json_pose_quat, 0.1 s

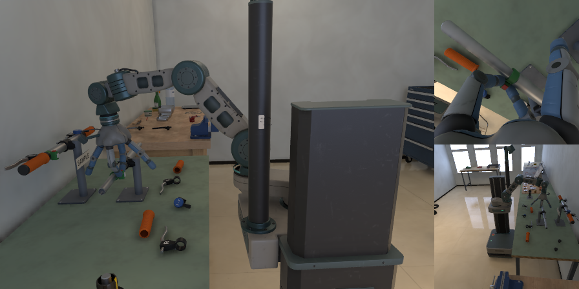R 231 576 146, 2 -10 -100, 99 -11 3, 9, tips 0 -17 156, 111 0 149, 0 10 155, -110 0 149. Base. Camera -797 295 496, 97 -4 -26, -5 -100 -2
{"arm": {"position": [0.231, 0.576, 0.146], "rotation": [0.042, 0.743, 0.667, -0.026], "gripper": 0.009, "thumb": [0.000, -0.017, 0.156], "index": [0.111, 0.000, 0.149], "middle": [0.000, 0.010, 0.155], "ring": [-0.110, 0.000, 0.149]}, "base": [0.000, 0.000, 0.000]}

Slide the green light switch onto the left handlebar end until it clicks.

{"arm": {"position": [0.229, 0.578, 0.152], "rotation": [0.039, 0.743, 0.667, -0.023], "gripper": 0.000, "thumb": [0.000, 0.020, 0.126], "index": [0.104, 0.000, 0.153], "middle": [0.000, -0.036, 0.105], "ring": [-0.103, 0.000, 0.153]}}
